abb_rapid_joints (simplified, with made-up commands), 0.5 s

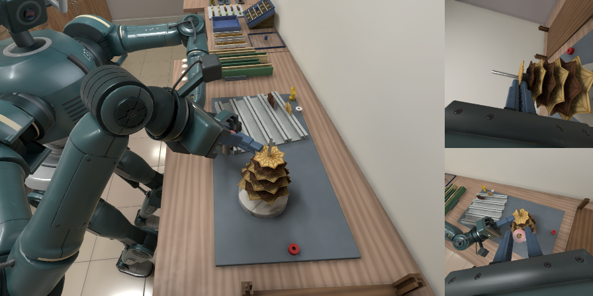R joints 79 47 -38 101 -93 89 3, 526 -192 334, 51 51 -69, 71 -70 1, 24. L joints 95 15 -115 100 -16 -57 30, 581 -87 190, 86 -51 0, 0 -1 -100, 4. Torso joints 339. Base. Camera 568 -501 635, -12 67 -73, 99 13 -4
T_ROB_R: MoveAbsJ [78.9,47.4,-37.6,100.8,-93.2,88.7,2.9], v10, fine, tool0;
T_ROB_R: g_MoveTo 24.1;
T_ROB_L: MoveAbsJ [95.0,14.6,-115.2,99.8,-16.5,-57.0,29.8], v10, fine, tool0;
T_ROB_L: g_MoveTo 3.6;
Set_torso [339.0];
Set_base [0.0,0.0,0.0];

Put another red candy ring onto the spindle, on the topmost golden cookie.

T_ROB_R: MoveAbsJ [85.4,36.9,-46.1,89.3,-97.8,95.1,2.1], v100, fine, tool0;
T_ROB_R: g_MoveTo 19.5;
T_ROB_L: MoveAbsJ [95.3,16.4,-115.2,103.6,-16.6,-58.9,29.1], v40, fine, tool0;
T_ROB_L: g_MoveTo 9.6;
Set_base [0.0,0.1,0.0];
